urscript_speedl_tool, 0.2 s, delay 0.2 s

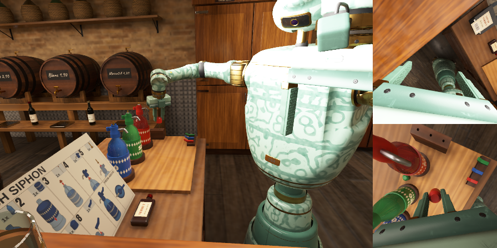R -155 329 1063, -10 98 15, 87 1 49, 29. L 191 122 273, 0 100 0, -56 0 83, 110. Base. Camera 531, -1 33 95, 100 4 0

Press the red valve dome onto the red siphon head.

speedl(in_tool([0.126, -0.072, -0.148, -0.12, 0.00, 0.58]), a=5) # right
rq_move(255) # right
speedl(in_tool([0.000, 0.000, 0.000, 0.00, 0.00, 0.00]), a=5) # left
rq_move(0) # left
set_base([0.000, 0.000, 0.00])
